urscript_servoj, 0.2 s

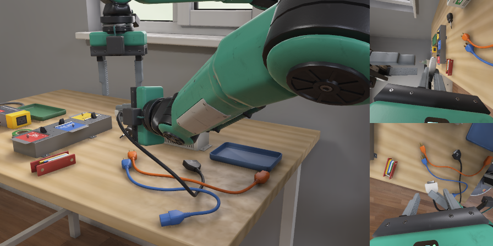R joints 121 49 -121 78 113 -87 119, 662 -406 223, -2 4 -100, -99 10 2, 62. L joints 102 -20 -124 66 -8 -28 -143, 662 -387 175, 59 -79 -17, -1 21 -98, 13. Torso joints 551. Camera 572 367 392, -6 -95 -30, -100 6 0
servoj([2.1103, 0.8508, -2.1189, 1.3595, 1.9730, -1.5268, 2.0735]) # right
rq_move(112) # right
servoj([1.7864, -0.3533, -2.1565, 1.1516, -0.1332, -0.4847, -2.4926]) # left
rq_move(225) # left
set_torso([0.551])

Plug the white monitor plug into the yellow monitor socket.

servoj([2.0923, 0.8578, -2.1226, 1.3822, 1.9550, -1.5015, 2.0962]) # right
servoj([1.7859, -0.3557, -2.1596, 1.1498, -0.1364, -0.4875, -2.4950]) # left
rq_move(255) # left
